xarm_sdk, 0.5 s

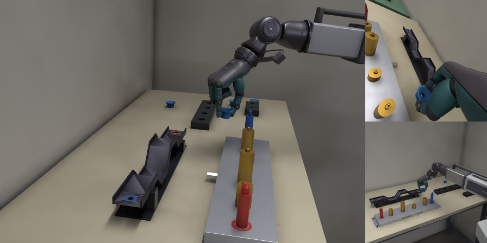R 550 490 944, 1 0 -100, 50 87 1, 6, tips 16 26 122, 17 61 122, 7 32 70, -8 29 64, -17 31 56. Base. Camera 122 1294 1214, 54 -78 -32, -81 -58 4
arm.set_servo_cartesian([549.8, 489.9, 943.5, 179.6, 0.2, 149.9])
arm.set_gripper_position(56)
arm.move_thumb(16.4, 25.7, 121.6)
arm.move_index(16.5, 61.5, 122.2)
arm.move_middle(6.9, 32.3, 69.7)
arm.move_ring(-8.1, 29.0, 64.1)
arm.move_little(-17.0, 31.1, 56.3)
base.move(0.0, 0.0, 0.0)

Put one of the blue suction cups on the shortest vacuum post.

arm.set_servo_cartesian([456.5, 555.6, 929.2, 179.3, 0.0, 150.0])
arm.set_gripper_position(0)
arm.move_thumb(19.0, 43.7, 116.4)
arm.move_index(18.6, 46.7, 117.7)
arm.move_middle(6.9, 32.4, 69.7)
arm.move_ring(-8.6, 29.3, 62.8)
arm.move_little(-16.5, 31.1, 57.5)
